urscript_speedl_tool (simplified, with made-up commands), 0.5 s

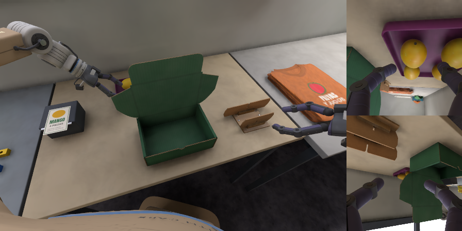R 315 350 258, -59 62 51, -65 0 -76, 63, tips 0 -40 146, 0 40 147. L -225 444 462, 64 76 7, -22 9 97, 64, tips 0 61 146, 0 -20 147. Base. Head 13 52. Camera 525, 0 80 61, 100 0 0

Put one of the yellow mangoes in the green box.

right: speedl(in_tool([0.000, 0.000, 0.000, 0.00, 0.00, 0.00]), a=5)
right: rq_move(126)
right: set_thumb([0.000, 0.000, 0.000])
right: set_index([0.000, 0.000, 0.000])
left: speedl(in_tool([-0.001, -0.001, 0.029, -0.01, 0.00, -0.01]), a=5)
left: rq_move(117)
left: set_thumb([0.000, 0.005, 0.000])
left: set_index([0.000, 0.000, 0.000])
set_base([0.000, 0.000, 0.000])
set_head([0.00, 0.00])
